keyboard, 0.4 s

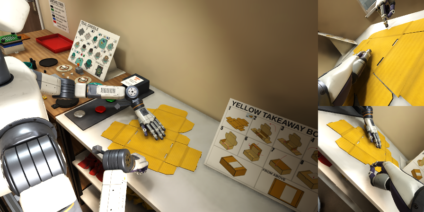R -54 758 580, 0 100 1, 49 -1 87, 0, tips 33 78 95, 29 110 121, 5 40 64, -10 38 59, -22 38 54. L -10 812 866, 17 97 -19, -63 26 74, 30, tips 56 -104 74, 27 -144 97, 4 -154 101, -18 -145 97, -40 -123 85. Base. Camera 1575, 4 59 81, 100 -6 0

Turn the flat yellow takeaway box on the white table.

R> a11 f9 w5 L> d2 s3 x3
